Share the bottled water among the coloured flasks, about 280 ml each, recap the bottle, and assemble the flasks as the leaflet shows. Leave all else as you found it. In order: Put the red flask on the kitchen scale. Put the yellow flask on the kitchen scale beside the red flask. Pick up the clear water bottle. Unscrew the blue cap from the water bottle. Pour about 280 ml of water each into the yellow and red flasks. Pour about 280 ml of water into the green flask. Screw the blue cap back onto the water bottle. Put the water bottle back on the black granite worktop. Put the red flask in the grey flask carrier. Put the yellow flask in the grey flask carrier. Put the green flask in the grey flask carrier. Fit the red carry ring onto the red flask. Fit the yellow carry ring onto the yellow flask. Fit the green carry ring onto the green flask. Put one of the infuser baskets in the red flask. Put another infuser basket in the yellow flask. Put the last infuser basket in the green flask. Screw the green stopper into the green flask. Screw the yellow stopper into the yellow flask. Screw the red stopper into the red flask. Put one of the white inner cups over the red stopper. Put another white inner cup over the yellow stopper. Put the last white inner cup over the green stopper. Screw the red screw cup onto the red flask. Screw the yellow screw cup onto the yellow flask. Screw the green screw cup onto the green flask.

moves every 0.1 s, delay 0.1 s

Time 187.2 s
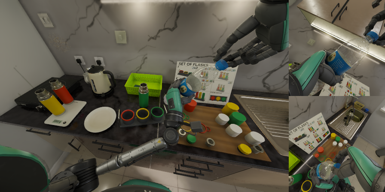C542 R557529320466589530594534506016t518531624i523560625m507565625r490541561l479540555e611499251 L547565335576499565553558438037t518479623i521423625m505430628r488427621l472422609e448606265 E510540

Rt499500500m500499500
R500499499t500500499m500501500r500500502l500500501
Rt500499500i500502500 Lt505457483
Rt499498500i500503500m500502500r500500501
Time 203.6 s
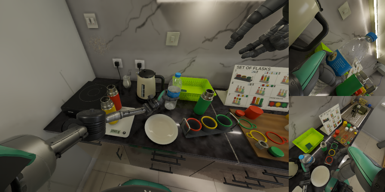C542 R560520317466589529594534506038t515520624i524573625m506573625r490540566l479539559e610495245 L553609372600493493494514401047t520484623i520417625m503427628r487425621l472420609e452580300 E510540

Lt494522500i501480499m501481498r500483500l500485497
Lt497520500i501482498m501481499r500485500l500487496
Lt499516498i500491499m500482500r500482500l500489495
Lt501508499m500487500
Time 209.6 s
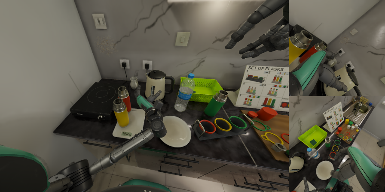C542 R560520317466589529594534506038t515520624i524573625m506573625r490540566l479539559e610495245 L505583353534500594594501466096t515512623i522395624m504394625r487393621l472395602e442607263 E510540

hold
hold
hold
hold
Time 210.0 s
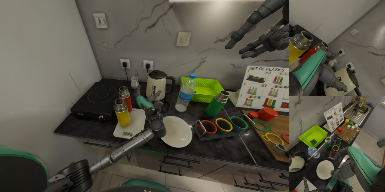C542 R560520317466589529594534506038t515520624i524573625m506573625r490540566l479539559e610495245 L505583353534500594594501466096t515512623i522395624m504394625r487393621l472395602e442607263 E510540

hold
hold
hold
hold
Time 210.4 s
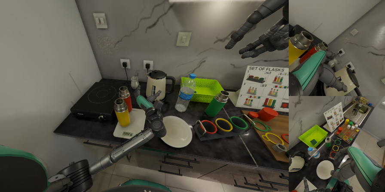C542 R560520317466589529594534506038t515520624i524573625m506573625r490540566l479539559e611495245 L505583353534500594594501466096t515512623i522395624m504394625r487393621l472395602e442607263 E510540

hold
hold
hold
hold
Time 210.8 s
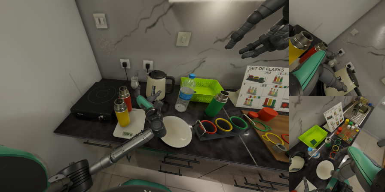C542 R560520317466589529594534506038t515520624i524573625m506573625r490540566l479539559e610495245 L505583353534500594594501466096t515512623i522395624m504394625r487393621l472395602e442607263 E510540

hold
hold
hold
hold
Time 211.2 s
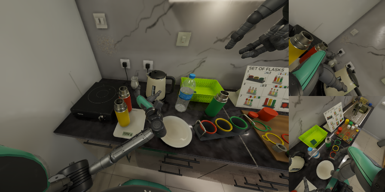C542 R560520317466589529594534506038t515520624i524573625m506573625r490540566l479539559e610495245 L505583353534500594594501466096t515512623i522395624m504394625r487393621l472395602e442607263 E510540

hold
hold
hold
hold
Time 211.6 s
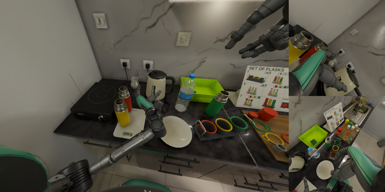C542 R560520317466589529594534506038t515520624i524573625m506573625r490540566l479539559e610495245 L505583353534500594594501466096t515512623i522395624m504394625r487393621l472395602e442607263 E510540

hold
hold
hold
hold
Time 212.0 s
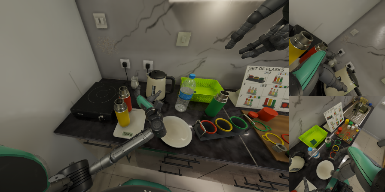C542 R560520317466589529594534506038t515520624i524573625m506573625r490540566l479539559e610495245 L505583353534500594594501466096t515512623i522395624m504394625r487393621l472395602e442607263 E510540

hold
hold
hold
hold
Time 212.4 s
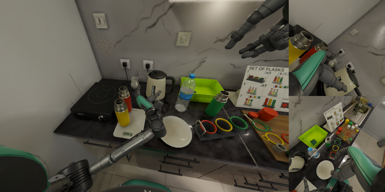C542 R560520317466589529594534506038t515520624i524573625m506573625r490540566l479539559e610495245 L505583353534500594594501466096t515512623i522395624m504394625r487393621l472395602e442607263 E510540

hold
hold
hold
R494504503500496499500t500497500i500503500m500503500 L496497492
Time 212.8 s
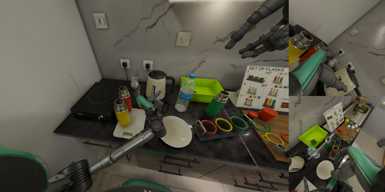C542 R560520317466589529594534506038t515520624i524573625m506573625r490540566l479539559e610495245 L505583353534500594594501466096t515512623i522395624m504394625r487393621l472395602e442607263 E510540

R486508507501492498500t500492500i500509500m500509500 L491492484
R478513511501487496500t500486500i500514500m500514500 L484480480
R472516513501483495500t500487500i500512500m500512500 L478468479
R469518515502482495500 L474460480e484499496
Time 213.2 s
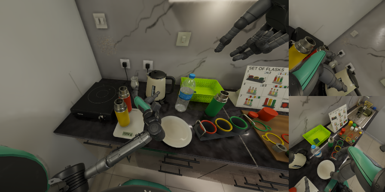C542 R553525320466590525593530520058t515510625i524584625m506584626r490540566l479539559e608495250 L500577347534500594594501466096t515512623i522395624m504394625r487393621l472395602e437607259 E510540

R469519516502482495500i500503500m500503500 L473458481e485498500
R470519516502482495500 L469464480
R470519515502481496500e487499517 L465475478
R469518515502481496500e486499517 L464500478
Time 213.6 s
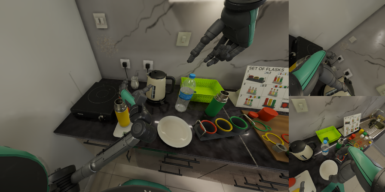C542 R540533326467593518587522545069t515504624i524589625m506588626r490540566l479539559e602494258 L488561338534501594594501466096t515512623i522395624m504394625r487393621l472395602e428606256 E510540

R469518515502482495500e485500518 L466524479
R469519515502482495500e484502519 L471539482
R469519515502482495500 L476545485
R470519516502482495500 L480548487
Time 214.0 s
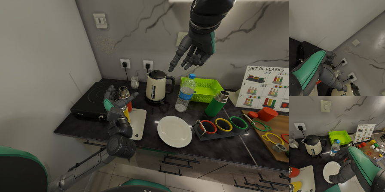C542 R527541333470595511572515567069t515504624i524589625m506589626r490540566l479539559e596495266 L475572329534500594594501466096t515512623i522395624m504394625r487393621l472395602e408600244 E510540

R471519516502482496500 L482550489
R470518515501482496500 L485550491e481486488
R470518515502482495500 L489548493e489491493
R469519516502481495500 L493538496
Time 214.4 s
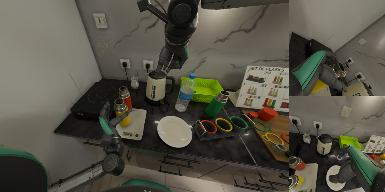C542 R514549339475597505552509585069t515504624i524589625m506589626r490540566l479539559e587498275 L467593325535500594594501465096t515512623i522395624m504394625r487393621l472395602e399593237 E510540

R470519515502481495500 L497526498
R470519515502482495500e479508515 L500514499
R470519515502482496500e478508514
R470519515502482496500
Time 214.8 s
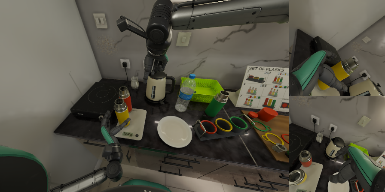C542 R501558345482598501527504596069t515504624i524589625m506589626r490540566l479539559e578501282 L466602324534500594594501466096t515512623i522395624m504394625r487393621l472395602e400594236 E510540

R470518516502482495500
R469519516502482495500
R469519515502482496500
R470518515502482496500e474515512
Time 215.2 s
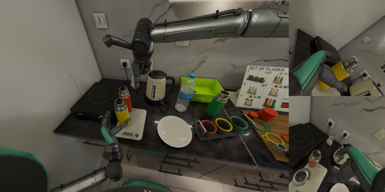C542 R488566351489599499500501600069t515504624i524589625m506589626r490540566l479539559e568508288 L466602324534500594594501466096t515512623i522395624m504394625r487393621l472395602e400594236 E510540

R470518515502482495500e473515510
R470519515502482495500e473521510
R470518515502483496500e474530511
R476515513502486497500e480531509
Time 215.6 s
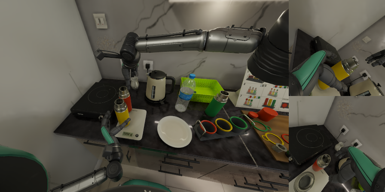C542 R475574358497600499473500596069t515504624i524589625m506589626r490540566l479539559e556517293 L466602324534500594594501466096t515512623i522395624m504394625r487393621l472395602e400594236 E510540

R484510509501490498500e486525506
R492505505501495499500
R498501501501498500500
hold
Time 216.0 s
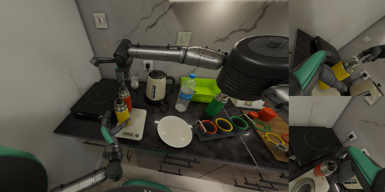C542 R469578361500600500461500592069t515504624i524589625m506589626r490540566l479539559e552524294 L466602324534500594594501466096t515512623i522395624m504394625r487393621l472395602e400594236 E510540

hold
hold
hold
hold
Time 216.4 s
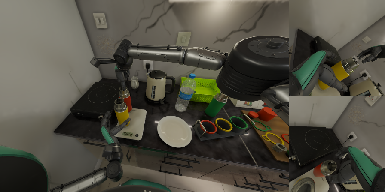C542 R469578361500600500461500592069t515504624i524589625m506589626r490540566l479539559e552524294 L466602324534500594594501466096t515512623i522395624m504394625r487393621l472395602e400594236 E510540

hold
hold
hold
hold
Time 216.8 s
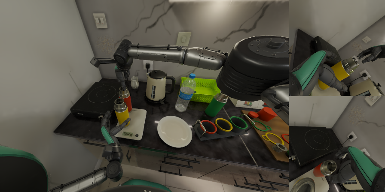C542 R469578361500600500461500592069t515504624i524589625m506589626r490540566l479539559e552524294 L466602324534500594594501466096t515512623i522395624m504394625r487393621l472395602e400594236 E510540

hold
hold
hold
hold
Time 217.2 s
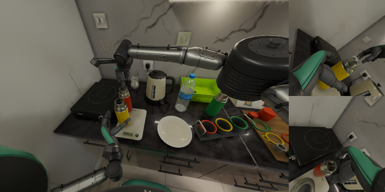C542 R469578361500600500461500592069t515504624i524589625m506589626r490540566l479539559e552524294 L466602324534500594594501466096t515512623i522395624m504394625r487393621l472395602e400594236 E510540

hold
hold
hold
hold
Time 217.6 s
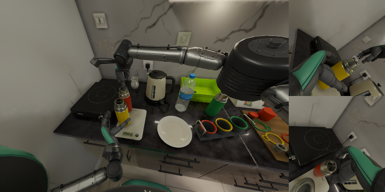C542 R469578361500600500461500592069t515504624i524589625m506589626r490540566l479539559e552524294 L466602324534500594594501466096t515512623i522395624m504394625r487393621l472395602e400594236 E510540

R500505500t500504500i500495500m500496500
R500512501t500505500i500494500m500495500e499511502
R500517501m500495500e500518503
R500518501500501500500t500501500i500499500m500499500e501519502
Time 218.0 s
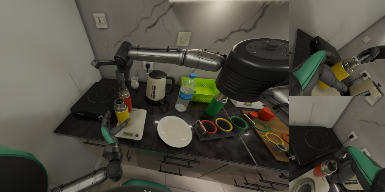C542 R469581361500600500461500592061t515508624i524584625m506585626r490540566l479539559e552528295 L466602324534500594594501466096t515512623i522395624m504394625r487393621l472395602e400594236 E510540

R501516501t501510500i500495500m500495499r500500499l500500499e500517502
R500514500t500501500i500499500m500499500r500500501l500500501e500515501
R500508500t500507500i500496500m500496499r499500500l500500499
Rt500498500i500502500m500501500r500500501l500500501
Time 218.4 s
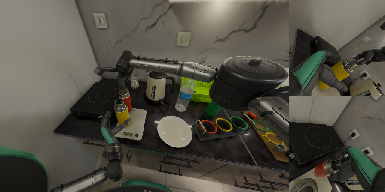C542 R469588361500600500462500592053t515513625i524581625m506582625r490540566l479539559e552534295 L466602324534500594594501466096t515512623i522395624m504394625r487393621l472395602e400594236 E510540

hold
Ri500502500
hold
hold
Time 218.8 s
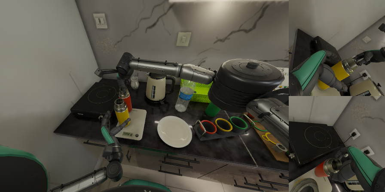C542 R469589361500600500462500592055t515512625i524582625m506582625r490540566l479539560e552534295 L466603324534500594594501466096t515512623i522395624m504394625r487393621l472395602e400594236 E510540

Rt500503500i500497500m500497500
R500501500t500509500i500492500m500492500e501506500
Rt500504500i500498500m500499500
Rt501518497i499492499m500493498r500501498l500500498
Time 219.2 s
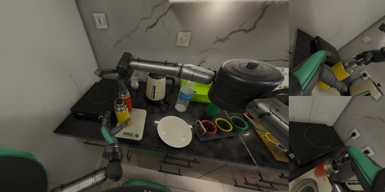C542 R469589361500600500462500592046t515516625i524578625m506577625r490540566l479539560e553536295 L466602324534500594594501466096t515512623i522395624m504394625r487393621l472395602e400594236 E510540

Rt500499500i500497500m500497500r499500500l501500500
Ri500496500
Rt501513497i500494499m500494499r500500499l500500499
Rt503534490i499487497m500488496r500500497l500500497
